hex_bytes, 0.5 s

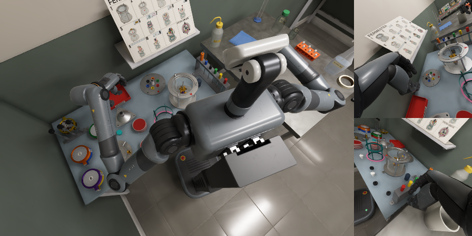R 384 795 661, -8 97 -24, -89 4 46, 2, tips 17 33 123, 25 58 124, 6 43 75, -13 40 67. L -286 672 458, 10 96 26, -32 28 -91, 24, tips 17 -25 123, 25 -66 124, 6 -66 124, -13 -40 66. Base. Camera 1043, -2 92 40, 100 2 0

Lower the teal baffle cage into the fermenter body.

800800800800800800F74800800800800800800800800800800800800AB79EAD048FD8CDA4CC158018088078017DE8078007EB8117FF80080B800800800
